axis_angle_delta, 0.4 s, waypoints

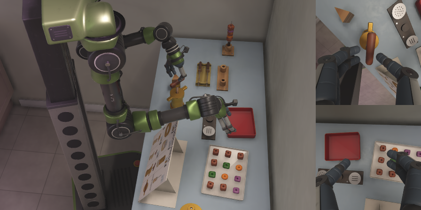R 552 -180 944, 49 -8 -87, -17 -99 0, 74, tips 0 -46 145, 12 45 147, -12 45 146. L 378 103 978, 4 1 -100, 50 -86 1, 31, tips 0 24 144, 12 -24 146, -12 -24 146. Base. Camera 89 -1247 2409, 9 64 -76, 98 -18 -3

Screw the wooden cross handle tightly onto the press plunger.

right position: -0.1 0.0 0.0; gripper: 7.4; thumb: 0.0 0.0 0.0; index: 0.0 0.0 0.0
left position: -4.4 5.6 1.6; rotation: 0.51 -0.85 -0.07 16.0; gripper: 4.3; thumb: 0.0 0.5 0.0; index: 0.0 -0.6 0.0; middle: 0.0 -0.6 0.0
